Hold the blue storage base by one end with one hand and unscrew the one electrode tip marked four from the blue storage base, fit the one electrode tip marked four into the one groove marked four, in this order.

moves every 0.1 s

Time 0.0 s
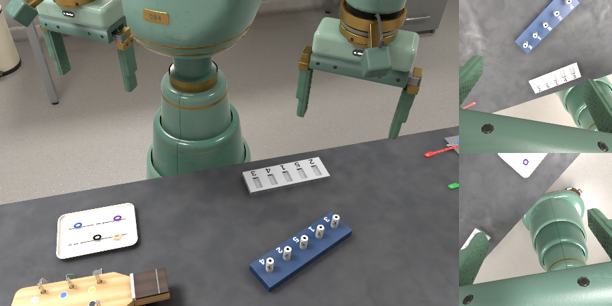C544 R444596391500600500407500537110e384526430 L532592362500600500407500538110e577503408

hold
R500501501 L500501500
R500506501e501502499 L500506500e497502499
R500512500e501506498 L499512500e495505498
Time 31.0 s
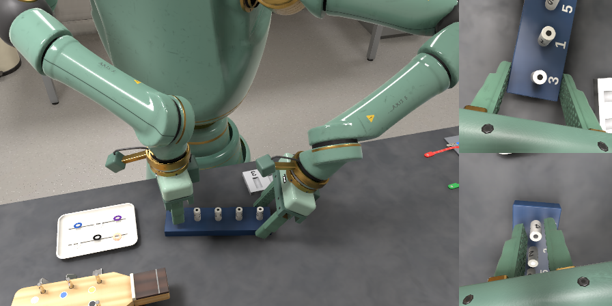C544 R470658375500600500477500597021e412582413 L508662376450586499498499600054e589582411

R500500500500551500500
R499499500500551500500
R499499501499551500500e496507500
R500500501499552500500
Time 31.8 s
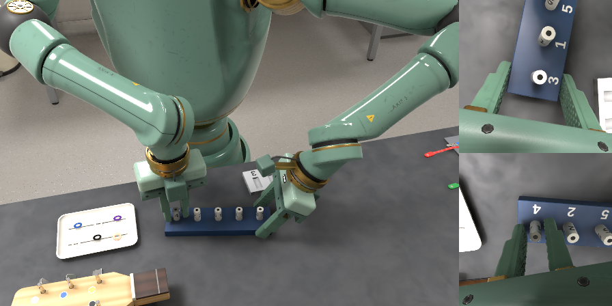C544 R470659375500600500597500523021e411586413 L508662376449586499498499600054e589582411

R500499501500551500500
R500500501500552500500
R500500500500552500500
R500499500500551499500
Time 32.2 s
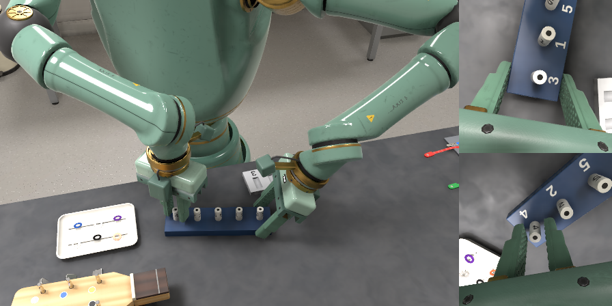C544 R471658375500600500585500447021e410589413 L508662376450586499498499600054e589582411

R499500501500551499500e498511500
R499500501500551500500
R500500501500551500500
R500499500500552500500
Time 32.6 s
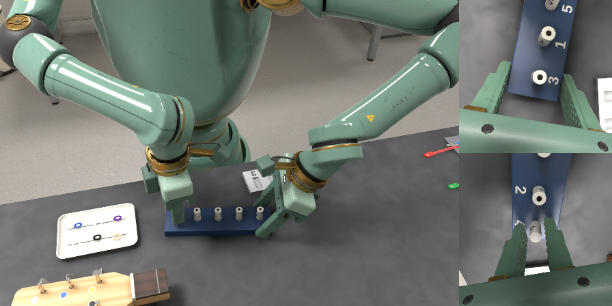C544 R471659375500600500523500403021e410593414 L508662376450586499498499600054e589582411

R500499500500552500500
R499500501500551500500
R500500501500551499500
R500500500500539499500
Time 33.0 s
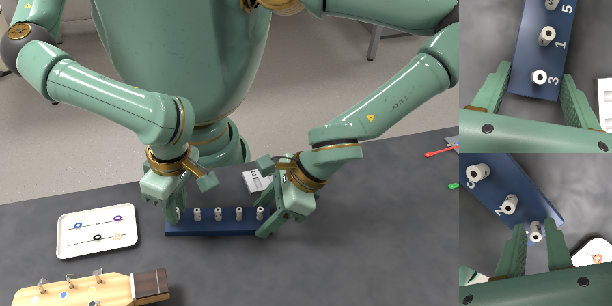C544 R471659375500600500447500415021e410597414 L508662376449586499498499600054e589582411

R500500501500519500500
R500499501
hold
hold
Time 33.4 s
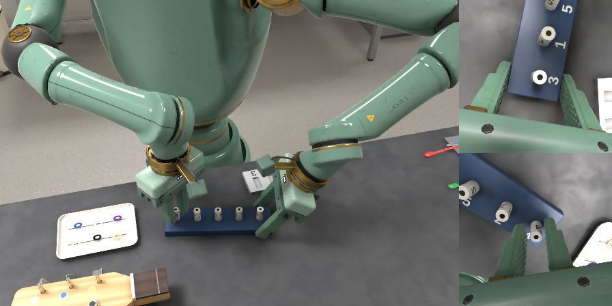C544 R471659375500600500434500425021e410598415 L508662376450586499498499600054e589582411

R499500500500499500479
hold
R500499500500500500500
hold
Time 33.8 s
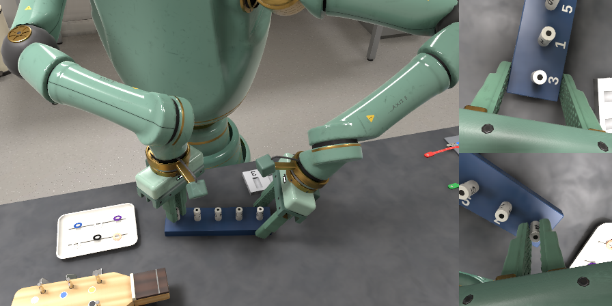C544 R470659375500600500434500425011e410598415 L508662376450586499498499600054e589582411

R500499500500488500500
R499499500500467500500
R499499500500453500500
R499500500500449500500
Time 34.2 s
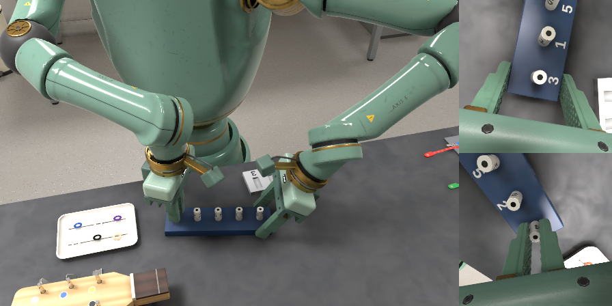C544 R470659375501600500480501402011e410595414 L508662376450586499498499600054e589582411

R499500500499448500500
R499500500499447500500e500494499
R499500500500447500500
R499499500500448500500
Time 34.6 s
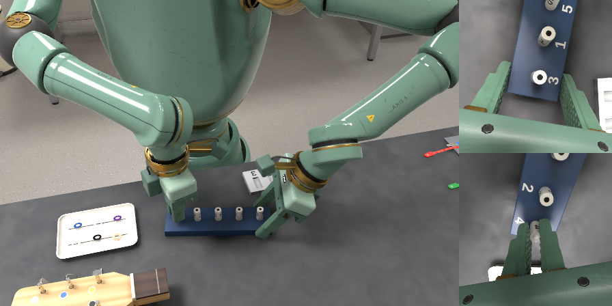C544 R470658375501600501557500418011e410592414 L508662376450586499498499600054e589582411

R499500500499448500500
R499500500499448500500
R499500500499448500500
R499500500499448500500
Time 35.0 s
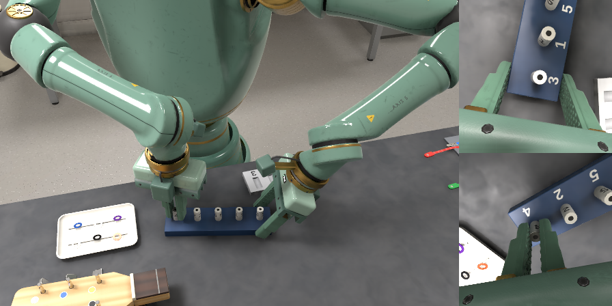C544 R470658375501600501599500483011e410588413 L508662376449586499498499600054e589582411

R499500500499448500500
R499500500500448500500
R499500500500448500500
R499500500499448500500
